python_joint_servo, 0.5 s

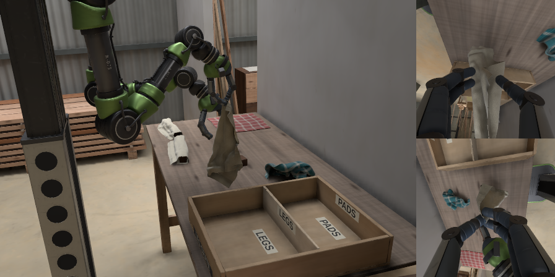R joints -26 -2 136 -20 -87 -161, 458 -91 353, 17 0 -99, -99 2 -17, 0, tips 0 -4 144, 12 2 144, -12 2 145. L joints -25 -9 115 2 -57 -141, 447 -22 214, 3 -50 -87, 100 5 0, 35, tips 0 26 145, 12 -26 146, -12 -26 146. Torso joints 837. Base. Camera 96 -1283 685, 23 91 -35, 96 -26 -4
right.servo_j([-0.455, -0.033, 2.365, -0.355, -1.524, -2.805])
right.gripper.move(0.000)
right.move_thumb(0.000, -0.004, 0.144)
right.move_index(0.012, 0.002, 0.144)
right.move_middle(-0.012, 0.002, 0.145)
left.servo_j([-0.438, -0.158, 2.002, 0.040, -0.998, -2.461])
left.gripper.move(0.035)
left.move_thumb(0.000, 0.026, 0.145)
left.move_index(0.012, -0.026, 0.146)
left.move_middle(-0.012, -0.026, 0.146)
torso.move(0.837)
base.move(0.000, 0.000, 0.000)

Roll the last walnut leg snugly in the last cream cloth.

right.move_thumb(0.000, 0.020, 0.127)
right.move_index(0.012, -0.015, 0.135)
right.move_middle(-0.012, -0.018, 0.134)
left.servo_j([-0.472, -0.148, 1.962, 0.010, -0.967, -2.422])
left.gripper.move(0.040)
left.move_thumb(0.000, 0.029, 0.146)
left.move_index(0.012, -0.029, 0.147)
left.move_middle(-0.012, -0.028, 0.147)
